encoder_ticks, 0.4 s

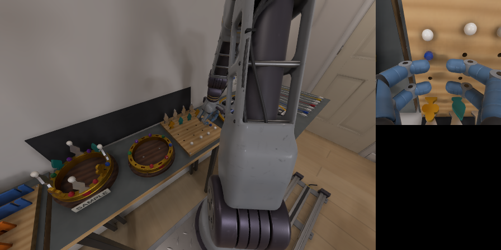R joints 40 23 121 8 33 -139, 681 -292 33, 11 1 -99, -4 100 1, 21, tips 18 -19 130, 18 19 131, -18 18 130, -18 -19 131. Torso joints 344. Camera 301 138 487, 60 -46 -65, -61 -79 0
2503,2309,3419,2142,2418,469,21,18,-19,130,18,19,131,-18,18,130,-18,-19,131,344

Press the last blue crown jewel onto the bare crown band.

2517,2357,3407,2149,2380,466,21,18,-19,130,18,19,130,-18,18,130,-18,-19,131,344
